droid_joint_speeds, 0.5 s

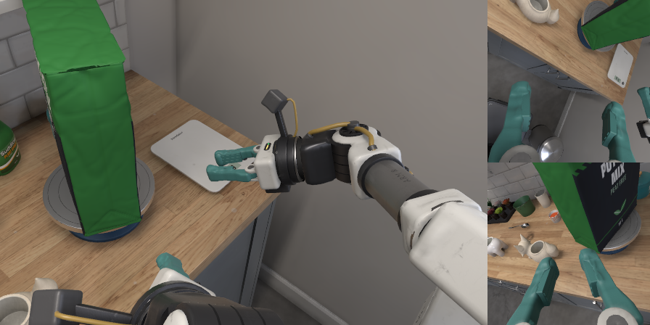R joints -88 58 -90 139 -38 -65 -99, 490 -64 316, 83 39 -39, 37 -92 -12, 22. L joints 103 69 126 140 112 -58 69, 386 176 374, 60 -23 -76, 17 -90 41, 72. Torso joints 820. Camera 227 297 760, 38 -61 -70, -79 -61 10

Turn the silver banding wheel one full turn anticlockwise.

[0.41, 0.61, 0.81, -0.54, 1.22, -0.09, -0.51, 1.00, 0.00, 0.00, 0.00, 0.00, 0.00, 0.00, 0.00, 0.00, 0.000]
